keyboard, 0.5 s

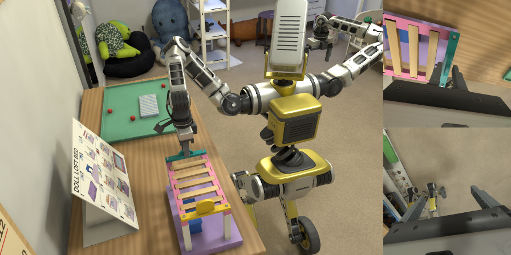R 581 693 1429, 0 100 0, 97 0 24, 110. L -76 707 812, 0 100 0, -23 0 97, 25. Base. Camera 913, -5 60 80, 100 8 0

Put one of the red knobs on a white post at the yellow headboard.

L> r18 z15
